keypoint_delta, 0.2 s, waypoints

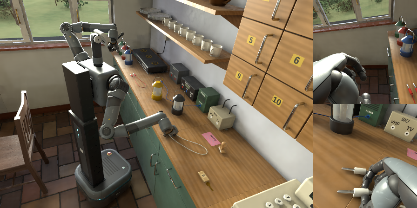R 154 992 1065, -21 94 25, 85 5 53, 1, tips 16 32 107, 25 56 108, 6 44 71, -13 40 63. L -306 658 1725, 32 91 26, 73 -7 -67, 13, tips 17 -26 107, 26 -67 109, 6 -44 75, -13 -40 67. Base. Camera 1892, 4 57 82, 100 -7 0

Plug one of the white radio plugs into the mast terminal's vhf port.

R500498499504500504496500499t502510496i499491495m500500496r500500496 L500500500502500497496500503t500501501i500499500m500500501r500499500 B500500500
